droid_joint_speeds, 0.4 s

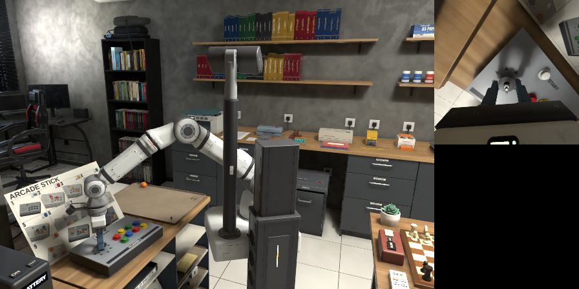R joints -102 46 78 0 55 0, -70 631 879, 0 1 -100, 98 20 0, 37. Torso joints 459. Base. Camera -1149 393 1533, 95 -17 -27, -18 -98 0

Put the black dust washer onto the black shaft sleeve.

[0.00, 0.05, 0.01, 0.00, -0.06, 0.00, 1.00, 0.000, 0.000, 0.000, 0.000]
